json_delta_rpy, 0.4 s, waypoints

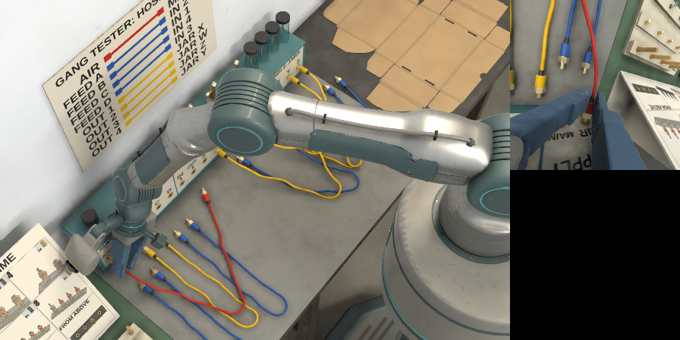R 592 411 55, 0 42 -91, 0 91 42, 10. Camera -46 659 1502, 34 -37 -87, -77 -64 -3

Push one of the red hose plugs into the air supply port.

{"arm": {"position": {"x": 14.6, "y": 0.6, "z": -0.4}, "rotation": {"roll": -0.3, "pitch": 0.3, "yaw": 0.2}, "grip": 0.00}}
